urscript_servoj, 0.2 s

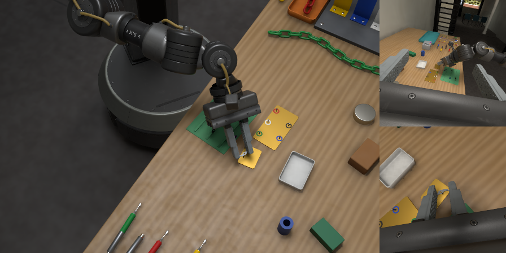R joints 61 4 -51 58 -31 -63 -102, 788 -66 921, 71 -1 -71, -1 -100 0, 21. L joints 38 71 -29 130 -22 -4 -98, 531 251 1187, 67 -74 -7, -74 -67 -7, 110. Torso joints 742. Camera 1213 -352 1869, -48 18 -86, 38 93 -1
servoj([1.0604, 0.0647, -0.8821, 1.0169, -0.5492, -1.0914, -1.7845]) # right
rq_move(206) # right
servoj([0.6701, 1.2430, -0.5010, 2.2698, -0.3777, -0.0674, -1.7066]) # left
rq_move(0) # left
set_torso([0.742])

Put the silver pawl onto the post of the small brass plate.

servoj([1.0582, 0.0659, -0.8863, 1.0173, -0.5457, -1.0892, -1.7841]) # right
rq_move(214) # right
